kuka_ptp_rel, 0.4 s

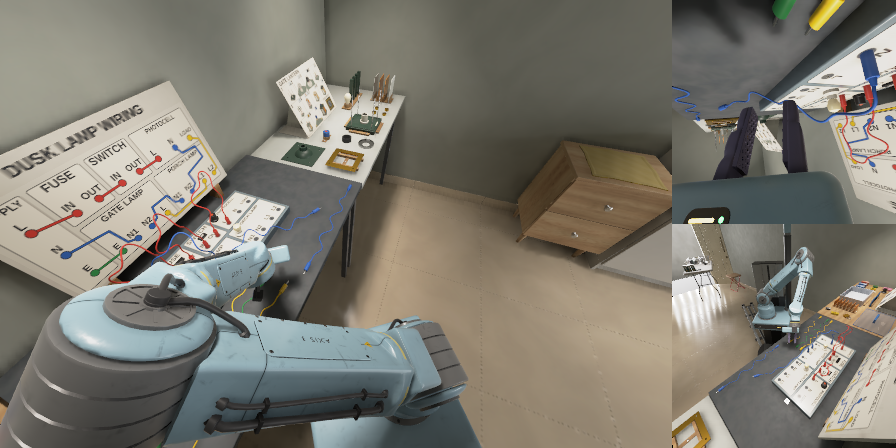R joints -91 46 -57 132 -41 -15 101, 432 274 87, 62 2 -79, -2 100 1, 27. Torso joints 494. Base. Camera 14 165 677, 63 -17 -76, -26 -97 0

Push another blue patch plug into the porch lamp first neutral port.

PTP_REL {A1 12.94, A2 -5.47, A3 6.45, A4 0.38, A5 -1.94, A6 10.32, A7 -0.39}
